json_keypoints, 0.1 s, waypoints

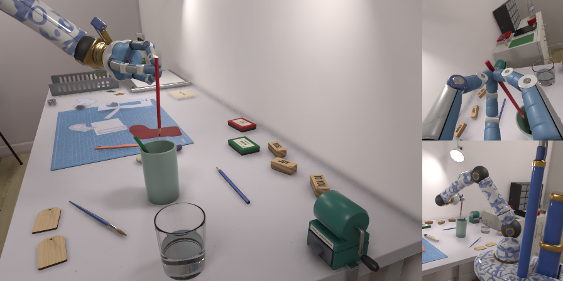R 521 -274 290, -1 -100 -8, -51 7 -85, 0, tips 0 -7 146, 8 4 146, -7 2 146. Camera 99 -801 406, 68 62 -39, 66 -75 -4
{"arm": {"points": [522.3, -154.4, 299.8, 526.0, -274.8, 299.0, 515.7, -273.3, 281.9], "thumb": [0.0, -6.8, 145.6], "index": [7.8, 4.4, 145.7], "middle": [-6.7, 2.4, 145.9]}}

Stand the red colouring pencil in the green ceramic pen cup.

{"arm": {"points": [525.3, -146.8, 252.7, 528.7, -267.2, 251.6, 518.4, -265.7, 234.5], "thumb": [0.0, 1.2, 140.6], "index": [-3.2, -1.7, 138.7], "middle": [5.5, -2.8, 138.1]}}
